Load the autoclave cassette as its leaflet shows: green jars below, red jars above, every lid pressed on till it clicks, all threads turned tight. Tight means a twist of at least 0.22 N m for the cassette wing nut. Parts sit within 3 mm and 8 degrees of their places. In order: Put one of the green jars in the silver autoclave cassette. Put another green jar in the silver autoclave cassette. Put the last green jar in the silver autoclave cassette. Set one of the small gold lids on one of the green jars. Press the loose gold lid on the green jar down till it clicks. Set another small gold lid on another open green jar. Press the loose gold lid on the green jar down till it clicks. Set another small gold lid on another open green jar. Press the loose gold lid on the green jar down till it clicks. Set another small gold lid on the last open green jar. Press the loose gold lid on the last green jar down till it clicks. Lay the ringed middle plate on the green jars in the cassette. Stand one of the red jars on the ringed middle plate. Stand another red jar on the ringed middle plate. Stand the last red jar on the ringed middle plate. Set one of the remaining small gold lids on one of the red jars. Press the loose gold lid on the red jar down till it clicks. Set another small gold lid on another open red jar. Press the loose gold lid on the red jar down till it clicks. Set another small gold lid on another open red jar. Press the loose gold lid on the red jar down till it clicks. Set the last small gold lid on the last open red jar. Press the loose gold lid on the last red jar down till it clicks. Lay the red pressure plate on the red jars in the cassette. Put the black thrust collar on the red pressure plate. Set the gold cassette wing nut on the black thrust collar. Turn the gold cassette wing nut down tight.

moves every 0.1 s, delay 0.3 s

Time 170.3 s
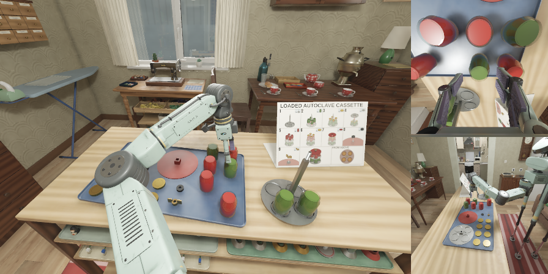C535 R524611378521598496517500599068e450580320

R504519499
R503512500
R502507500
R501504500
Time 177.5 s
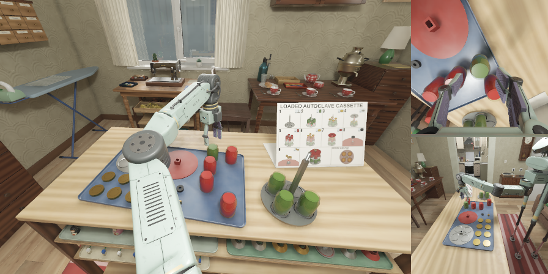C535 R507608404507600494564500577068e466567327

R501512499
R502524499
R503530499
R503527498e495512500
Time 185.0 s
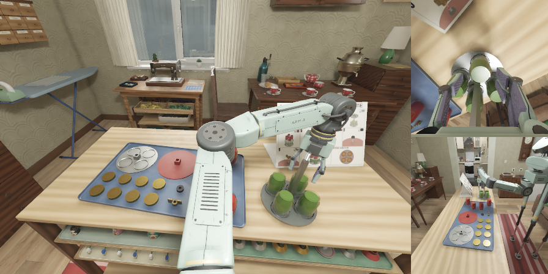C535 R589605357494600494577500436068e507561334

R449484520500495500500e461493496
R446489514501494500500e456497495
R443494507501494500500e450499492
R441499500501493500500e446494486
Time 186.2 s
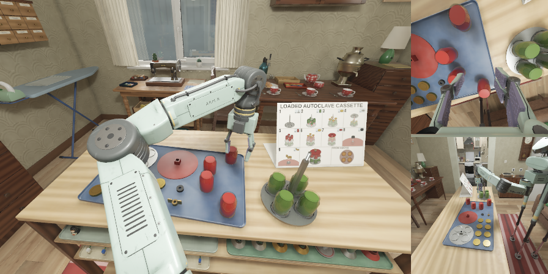C535 R523595361499600497591500458063e448556313

R442519489500492500500e465499455
R442521490500493500500e469503456
R444524491501493500500e472514459
R445526491501493500500e475520461
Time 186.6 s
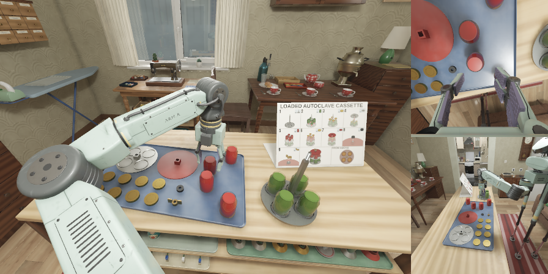C535 R498602355500600498595500469063e430559295

R446528491500494500500e480519464
R447530491500495500500e483520465
R451530492501497501500e486520467
R457526492e490518473
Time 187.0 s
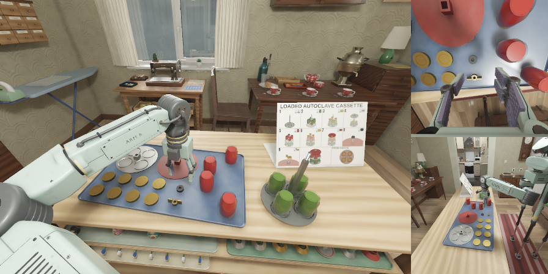C535 R473612351500600500598499479063e419566277

R467521494500499501500e493512479
R479514496
R490508498
hold
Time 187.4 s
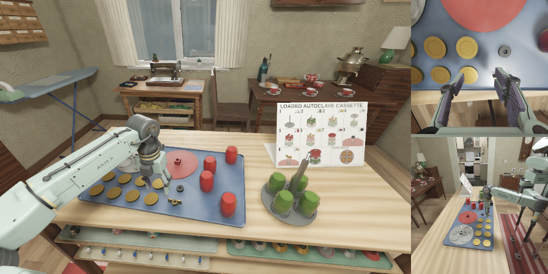C535 R453625347500600500599500483063e414574265

hold
R500499500
R500501500
R500506499
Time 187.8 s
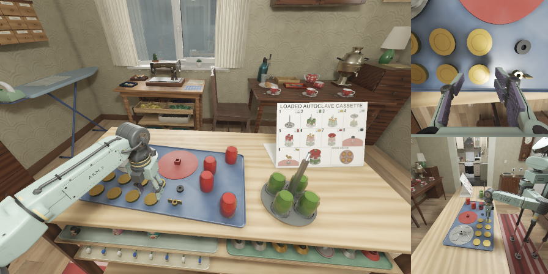C535 R449628347500600500599500484063e414575264

R499512499
R499514499
R500513499
R501510500
R501506500
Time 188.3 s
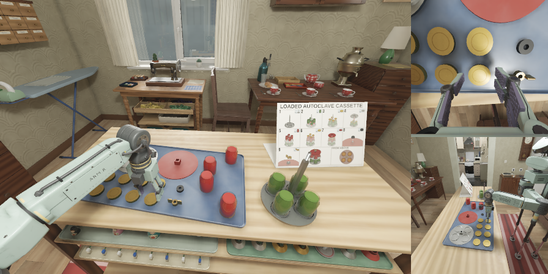C535 R449631346500600500599500484063e413577263

R500503500
hold
hold
R500500500500500500460
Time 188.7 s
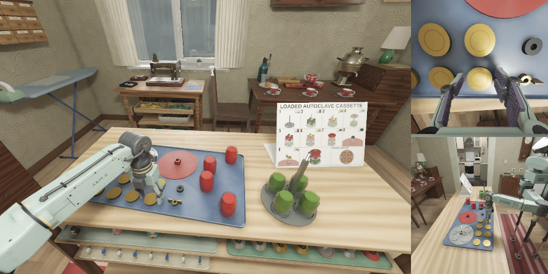C535 R449635346500600500599500484063e413579263

R500500500500500500460
R500500500500500500460
R500500500500500500460
R500500500500500500490
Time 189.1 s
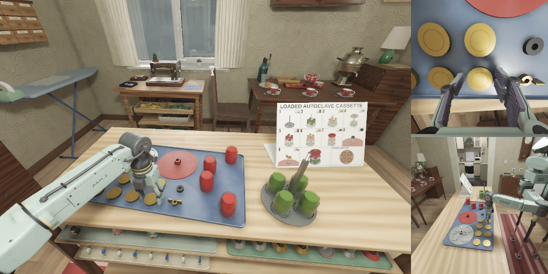C535 R449635346500600500599500484058e413579263

R500500500500500500490
R500500500500500500490
hold
hold
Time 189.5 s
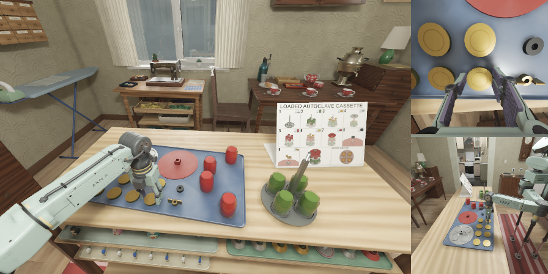C535 R449635346500600500599500484052e413579263

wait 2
R500488500e501490501
R502475501
R511467502
R521466504
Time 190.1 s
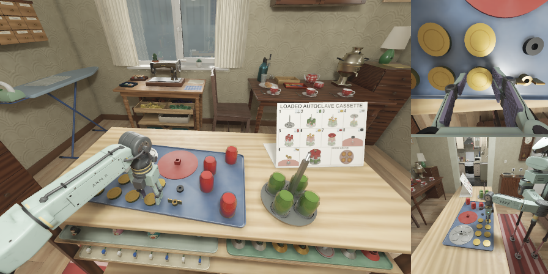C535 R449633346500600500599500484052e413578263

R534466507e508479522
R544469509e511478528
R552472510e515478534
R555476510e518481537
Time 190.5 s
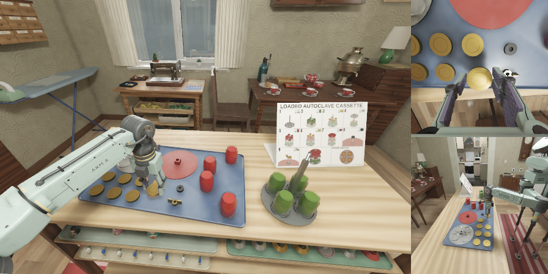C535 R457618348500600500599500484052e415570269

R556479510e520483537
R558481510e524483538
R559484510e527484538
R559485510e531486539
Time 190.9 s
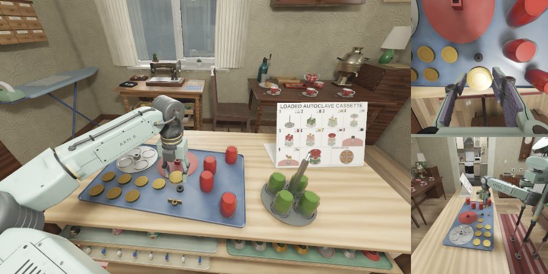C535 R481608352499600500599501484052e423561285

R558487510e533487537
R559489510e536487535
R560489510e540488534
R560489510e543490532
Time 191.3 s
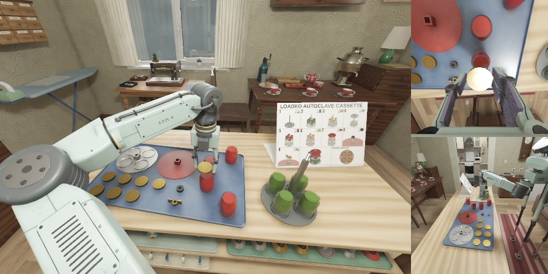C535 R506601357499600500599501484052e437554302

R560489511e547490530
R560488512e549491527
R559488512e551493524
R559489510e552494520
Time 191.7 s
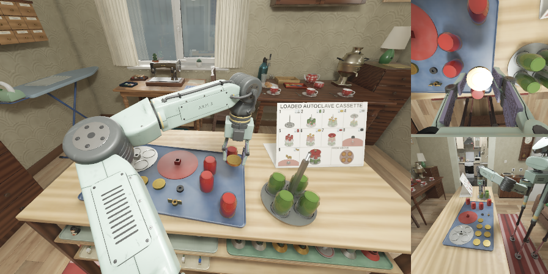C535 R533596361499600499599501484052e456549316

R557494506e550496516
R557498502e549499513
R555506495e546503511
R552513489e539505508
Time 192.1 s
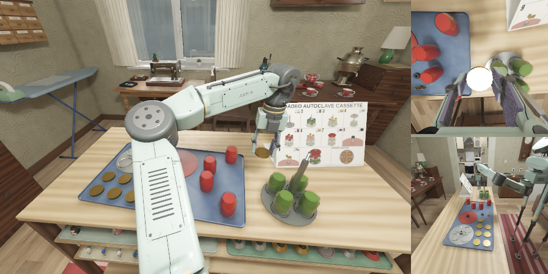C535 R558592365499600499599500484052e479546326

R545518483e531505505
R538521481
R528519483
R517513488
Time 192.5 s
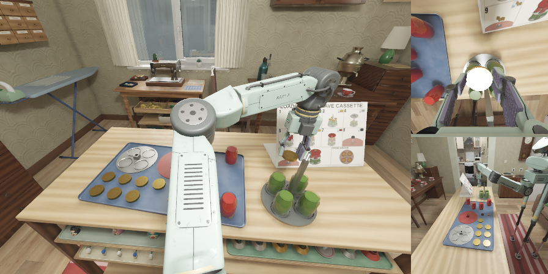C535 R581596361499600500599501484052e497548329

R508507494
hold
hold
hold
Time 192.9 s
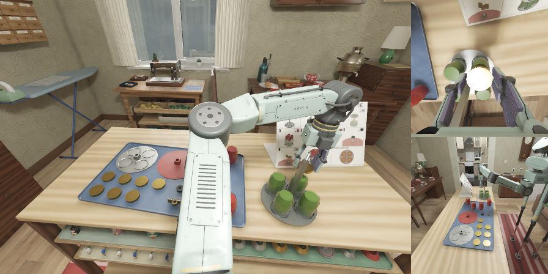C535 R590602355500600500599500484052e503551331

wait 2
R499508500
R499516499
R500519500e497506502
R500517500e498503501
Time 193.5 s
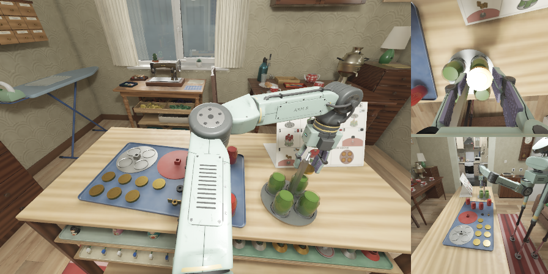C535 R590602355500600500599500484052e503551331

R500513500e498506502
R500510500e498506502
R500507500e500503501
R500504500
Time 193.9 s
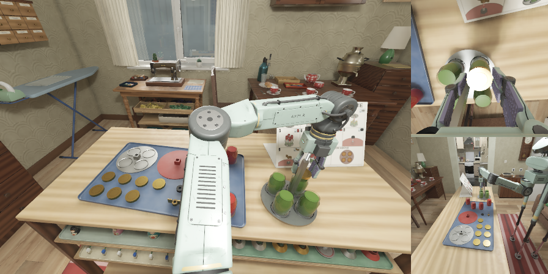C535 R589610355500600500599500484052e502554332

hold
hold
hold
R500500500500500500510
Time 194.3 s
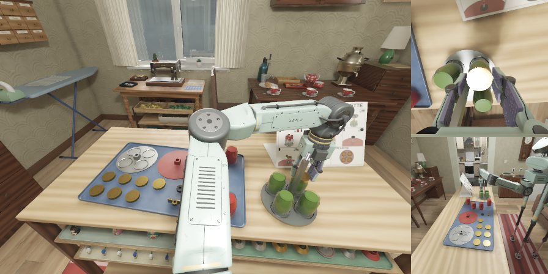C535 R589612355500600500599500484052e502555332

R500500500500500500509
hold
hold
R500498500
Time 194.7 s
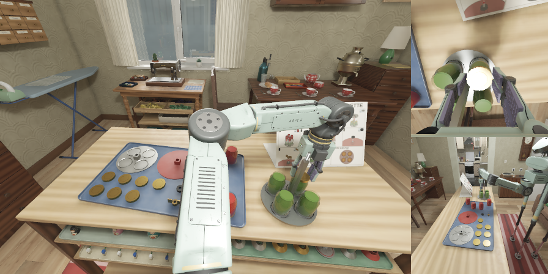C535 R589613355500600500599500484058e502555332

R500495500
R500493500
R500494500
hold
